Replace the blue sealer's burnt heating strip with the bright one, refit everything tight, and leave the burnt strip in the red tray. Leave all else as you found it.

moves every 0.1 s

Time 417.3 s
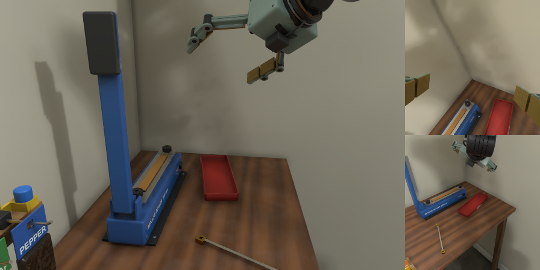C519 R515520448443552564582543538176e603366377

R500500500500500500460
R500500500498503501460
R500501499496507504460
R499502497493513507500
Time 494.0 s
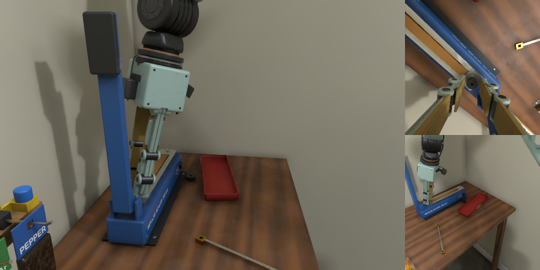C519 R471574394479597490544500410035e562402380

R501500500500528499500
R500501499501521500485
R500499498501510500500
R500500500
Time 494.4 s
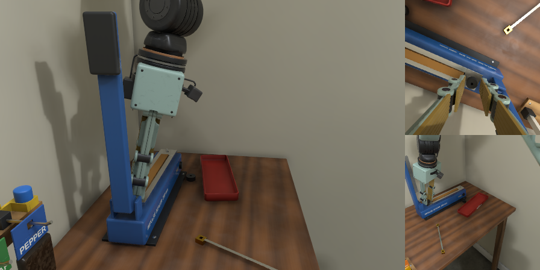C519 R471574394477597497515500401032e562400376

hold
hold
hold
R500500500500493500495
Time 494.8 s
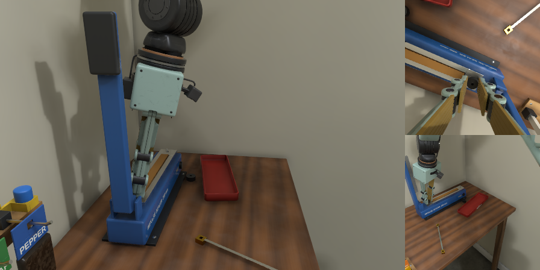C519 R471574394478597497515500401024e562400376

R500500500500482500500
R500500501500474500500
R500500501501471500500
R500500501502469500500
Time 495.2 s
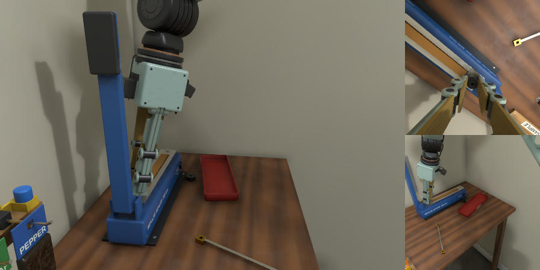C519 R471574394480597489543499410024e562403381

R500500501502468501500
R499500501501465501500
R499500500501462501500
R499500500501458502500
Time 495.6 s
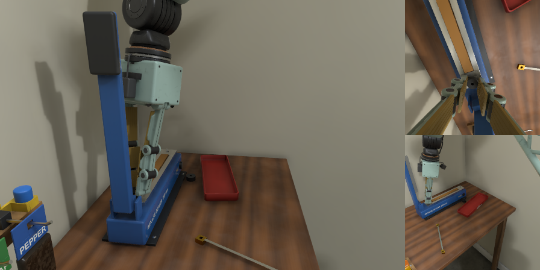C519 R471574395491598480587497451024e558409384

R499500500500455503500
R498500500500453503500
R498500499500451503500
R498500499500452503500
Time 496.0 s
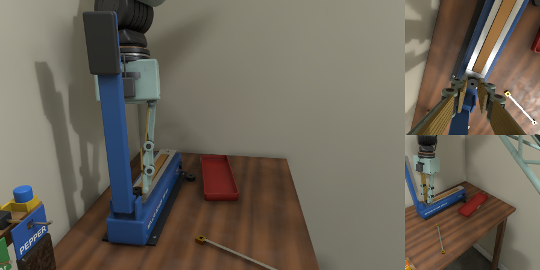C519 R470574395505597477599497511024e552418385

R499500499500458503500
R499500499499467503500
R499501499499482502500
hold
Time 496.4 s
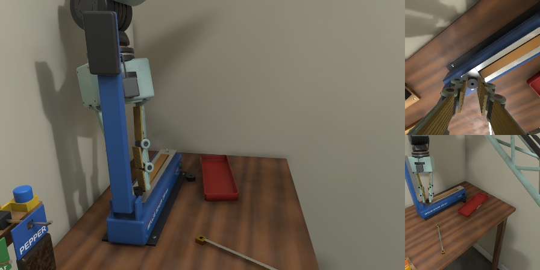C519 R470574395516597484576499565024e548422381

R500501500499500501500
hold
R500501500500500500511
R500500500500500500500
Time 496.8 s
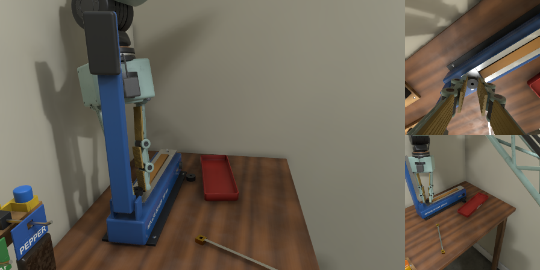C519 R470574395515597483576500565024e549422382

hold
hold
R499500500500502500500
R500500501500512500500
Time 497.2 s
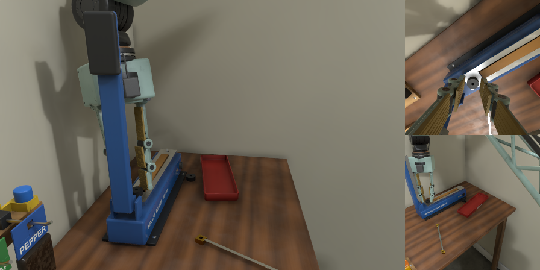C519 R470574394515597483577500564035e549422382

R501500501500524500500
R502500500500535500500
R501499500500541501500
R502499501500538501500
